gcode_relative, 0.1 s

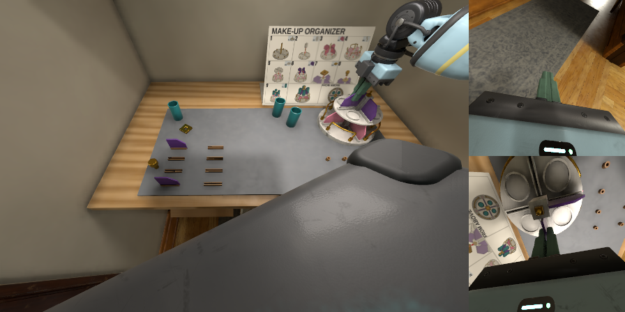R 435 -613 956, 1 0 -100, -93 36 -1, 3. L -161 267 388, -82 0 -57, 0 100 0, 0. Base. Head -25 56. Camera 182 -30 1290, 51 -24 -83, -42 -91 0

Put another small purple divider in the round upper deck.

T1 G91 G1 X-0.2 Y0.5 Z-2.4 A0.0 B0.0 C0.0 S0.0
T2 G91 G1 X0.0 Y0.0 Z0.0 A0.0 B0.0 C0.0 S0.5
